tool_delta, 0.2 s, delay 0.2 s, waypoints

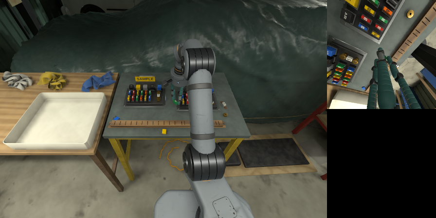R 82 639 637, -1 100 4, 96 2 -29, 34. Base. Head 0 49. Camera 755, 0 75 66, 100 0 0

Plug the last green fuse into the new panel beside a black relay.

R581584502502504547491 B500501500 E504500
